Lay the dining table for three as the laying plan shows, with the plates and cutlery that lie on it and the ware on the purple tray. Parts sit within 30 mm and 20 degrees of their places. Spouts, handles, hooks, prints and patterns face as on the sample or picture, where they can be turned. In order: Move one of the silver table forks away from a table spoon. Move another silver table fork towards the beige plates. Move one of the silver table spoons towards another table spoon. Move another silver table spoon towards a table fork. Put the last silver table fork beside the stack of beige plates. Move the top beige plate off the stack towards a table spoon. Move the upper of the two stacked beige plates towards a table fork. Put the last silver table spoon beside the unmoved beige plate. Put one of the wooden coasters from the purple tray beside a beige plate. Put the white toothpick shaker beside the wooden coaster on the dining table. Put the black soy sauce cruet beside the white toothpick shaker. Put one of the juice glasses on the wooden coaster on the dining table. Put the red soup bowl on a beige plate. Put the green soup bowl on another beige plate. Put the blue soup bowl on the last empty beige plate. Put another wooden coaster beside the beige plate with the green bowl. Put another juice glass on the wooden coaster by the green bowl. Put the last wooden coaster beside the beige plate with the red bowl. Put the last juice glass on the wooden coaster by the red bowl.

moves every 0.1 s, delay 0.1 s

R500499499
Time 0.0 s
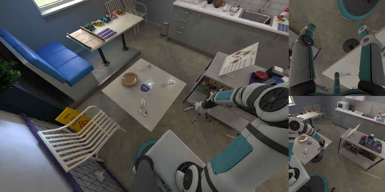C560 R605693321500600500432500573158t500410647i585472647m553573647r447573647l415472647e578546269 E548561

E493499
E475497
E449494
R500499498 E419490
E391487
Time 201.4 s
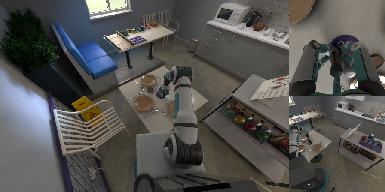C554 R555724426500600500443500582048t500468646i530490647m518526647r481526647l469490646e549592352 E495554

hold
hold
R500492499
R500479499
R501464500
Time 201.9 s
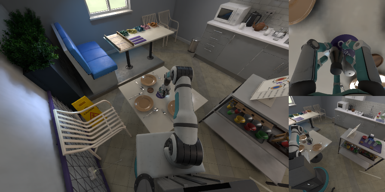C554 R555722426500600500443500582057t500464646i535489647m521530647r478530647l465488646e549591351 E495554

R502453501500501500500
R510452506500503500500
R522458515500507500500
R533469523499510500500
R539478528499512500500
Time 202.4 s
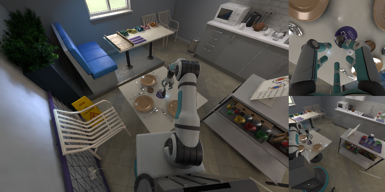C554 R562699432500600500449500586057t500464646i535489647m521530647r478530647l465488646e551579347 E495554

R542484529500514500500
R543484527501514500500
R544483519501515500500
R545481506500517500500
R542480490500517500500
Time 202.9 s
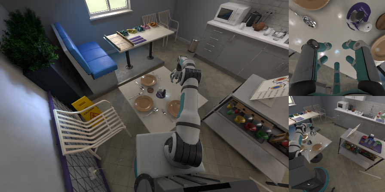C554 R582691444500600500471500596057t500464646i535489647m521530647r478530647l465488646e561594350 E495554

R534481472501516499500
R526483459501514499500
R519484451500512500500
R515486448499511500500
R513487448499511500500
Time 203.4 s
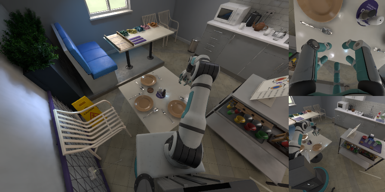C554 R601681426500600501501499600057t500464646i535489647m521530647r478530647l465488646e568577341 E495554

R513488448500511500500
R513488449500510500500
R512489453499509500500
R509491463499507500500
R506494475499505500500
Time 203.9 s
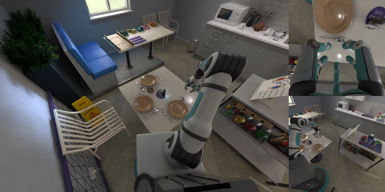C554 R607675402500600501519499598057t500464646i535489647m521530647r478530647l465488646e570557325 E495554

R503497488
hold
hold
R499499499
hold
R499498499
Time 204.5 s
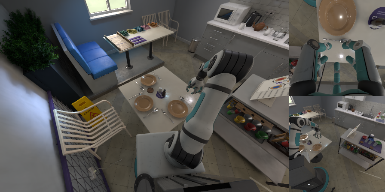C554 R609674396500600500523500597057t500464646i535489647m521530647r478530647l465488646e570553321 E495554

hold
R499499499
hold
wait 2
B502498496
B505494488
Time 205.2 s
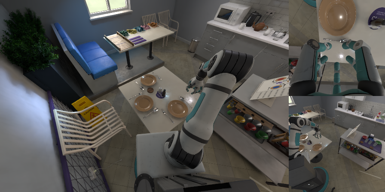C554 R609674396500600500523500597057t500464646i535489647m521530647r478530647l465488646e570553321 E495554

B509489478
B513484469
B517479459
B521474450
B524470443
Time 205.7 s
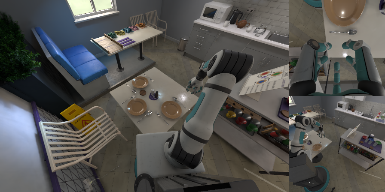C554 R609674396500600500523500597057t500464646i535489647m521530647r478530647l465488646e571553322 E495554

B526467437
B527464431
B528462426
B530460423
B531459421
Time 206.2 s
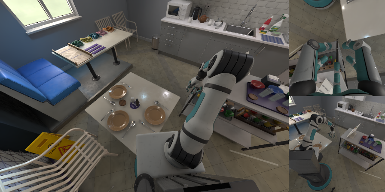C554 R609674396500600500523500597057t500464646i535489647m521530647r478530647l465488646e570553321 E495554

B531459420
B531459421
B530460423
B529461426
B528464430
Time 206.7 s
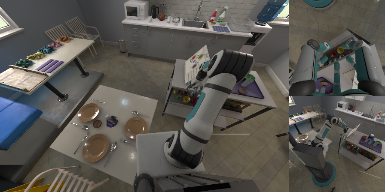C554 R609674395500600500523500597057t500464646i535489647m521530647r478530647l465488646e566553319 E495554

B526467436
B523471442
B520474450
B517479458
B513484467
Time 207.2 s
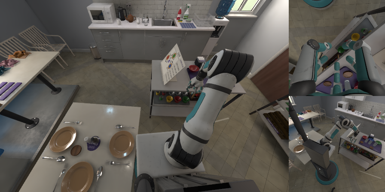C554 R608674395500600500523500597057t500464646i535489647m521530647r478530647l465488646e568553320 E495554

B509489477
B505493487
B503497496
B506496500
B513492501
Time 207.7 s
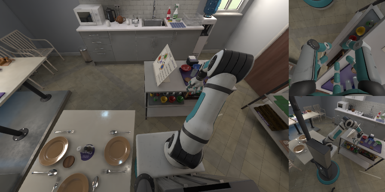C554 R608674396500600500523500597057t500464646i535489647m521530647r478530647l465488646e570553321 E495554

B522486500
B530481500
B536477500
B541473500
B545470500
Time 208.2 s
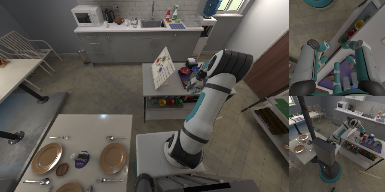C554 R609674396500600500523500597057t500464646i535489647m521530647r478530647l465488646e570553322 E495554

B548469500
B550468500
B551467500
B550467501
B548468500
